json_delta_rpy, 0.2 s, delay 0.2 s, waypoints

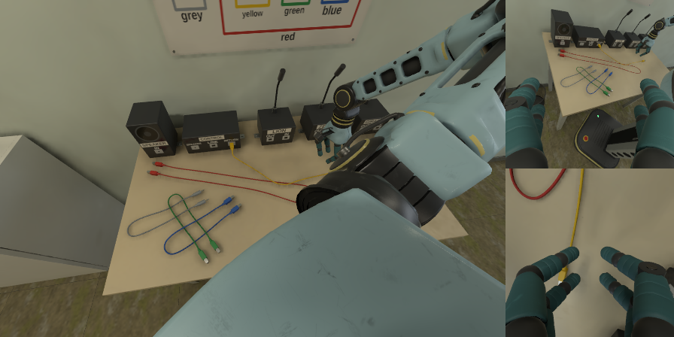R 197 -528 65, -11 6 -99, 95 -28 -13, 24, tips 19 -20 131, 19 20 131, -19 20 131, -19 -20 131. L 325 295 362, 31 -81 -49, -81 -49 31, 112, tips 19 66 131, 19 -66 131, -19 -66 131, -19 66 131. Base. Head -45 56. Camera 101 -50 581, 39 -40 -83, -71 -71 0

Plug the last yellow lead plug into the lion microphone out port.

{"right": {"position": {"x": -47.6, "y": -28.5, "z": -13.7}, "rotation": {"roll": 2.4, "pitch": 10.1, "yaw": -13.8}, "middle": {"middle_x": 0.0, "middle_y": 0.1, "middle_z": 0.0}, "ring": {"ring_x": 0.0, "ring_y": 0.8, "ring_z": 0.2}}, "left": {"position": {"x": 1.0, "y": 0.6, "z": -0.5}}, "base": {"forward": 0.5, "left": 0.2, "turn_left": 0.0}}
